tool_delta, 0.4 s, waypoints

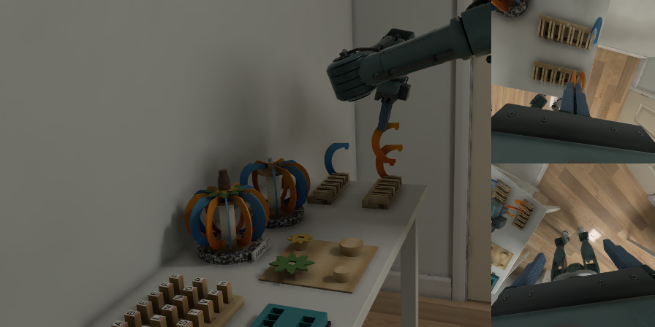R 601 111 1470, 0 100 0, 89 0 46, 110. L 318 344 1465, -19 98 10, 42 -1 91, 2. Base. Camera 518, -2 27 96, 100 8 0

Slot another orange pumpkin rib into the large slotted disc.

R500500500 L546451444506497474498
